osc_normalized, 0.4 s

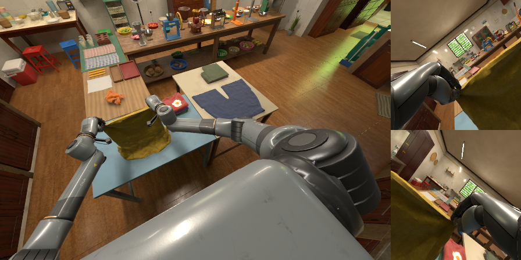R 715 -50 344, 56 8 -82, 81 13 57, 0, tips 15 51 118, 24 53 123, 6 59 124, -13 52 121. L 708 227 339, 56 -8 -83, -82 10 -56, 0, tips 16 -43 122, 24 -56 125, 6 -57 125, -13 -50 121. Base. Camera 113 -32 913, 49 -25 -83, -46 -89 0

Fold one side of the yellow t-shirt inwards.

[0.000, 0.000, 0.000, 0.000, 0.000, 0.000, 1.00, 0.000, 0.000, 0.000, 0.000, 0.000, 0.000, 0.000, 0.000, 0.000, 0.000, 0.000, 0.000, 0.000, 0.000, 0.000, 0.000, 0.000, 0.000, 1.00, 0.000, 0.000, 0.000, 0.000, 0.000, 0.000, 0.000, 0.000, 0.000, 0.000, 0.000, 0.000, 0.000, 0.000, 0.000]
